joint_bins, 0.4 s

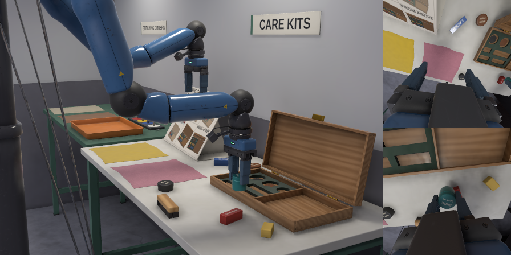R joints 15 10 83 0 -92 -15, 482 -322 109, 0 0 -100, 0 -100 0, 40. L joints -8 36 78 0 -114 8, 623 137 312, 0 0 -100, 0 -100 0, 94. Torso joints 845. Base. Camera -308 -1335 525, 52 83 -20, 85 -53 0

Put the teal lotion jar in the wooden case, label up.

128 128 128 128 128 128 102 128 128 128 128 128 128 255 128 173 143 141
